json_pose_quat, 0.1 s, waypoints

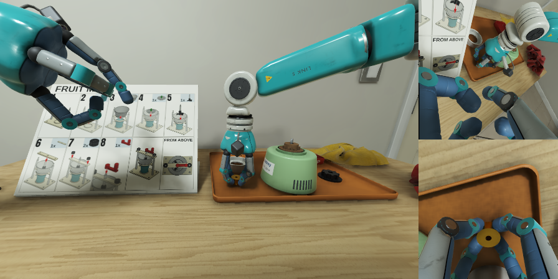R 488 -98 25, 0 1 -100, 88 47 0, 18, tips 0 -15 122, 16 0 122, 0 16 122, -16 0 122. L 394 105 217, 45 -76 -47, 23 -41 88, 6, tips 0 0 123, 19 0 91, 0 -19 91, -19 0 91. Base. Camera 171 -6 206, 97 -7 -24, -7 -100 0
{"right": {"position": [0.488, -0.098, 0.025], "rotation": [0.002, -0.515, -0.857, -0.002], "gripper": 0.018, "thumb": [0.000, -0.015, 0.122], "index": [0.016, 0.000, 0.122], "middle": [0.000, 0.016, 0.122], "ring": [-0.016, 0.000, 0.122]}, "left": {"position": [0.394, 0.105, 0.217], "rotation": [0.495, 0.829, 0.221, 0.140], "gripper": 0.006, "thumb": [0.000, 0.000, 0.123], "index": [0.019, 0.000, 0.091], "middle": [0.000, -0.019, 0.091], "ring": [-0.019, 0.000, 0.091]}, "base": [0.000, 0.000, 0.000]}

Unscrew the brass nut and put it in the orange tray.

{"right": {"position": [0.488, -0.097, 0.018], "rotation": [0.004, -0.509, -0.861, 0.000], "gripper": 0.003, "thumb": [0.000, 0.005, 0.109], "index": [-0.012, 0.000, 0.103], "middle": [0.000, -0.014, 0.103], "ring": [0.012, 0.000, 0.103]}, "left": {"position": [0.393, 0.106, 0.216], "thumb": [0.000, -0.001, 0.124], "middle": [0.000, -0.020, 0.092]}}
